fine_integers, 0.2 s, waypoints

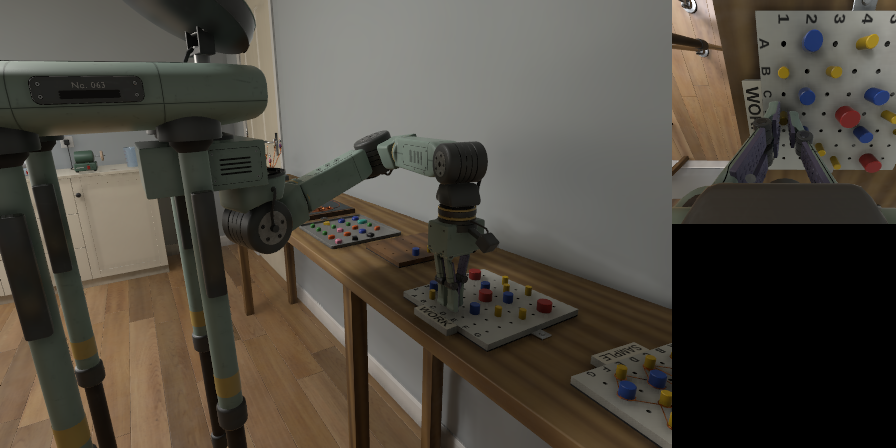R 495 -287 41, 0 0 -100, 100 -2 0, 9. Base. Camera 6 -788 383, 44 86 -28, 88 -46 -4
49464,-28748,4096,-22427,-21958,57,938,0,0,0

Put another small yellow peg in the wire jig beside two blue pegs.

49475,-28809,3505,-22399,-21971,18,1755,-7,-14,3
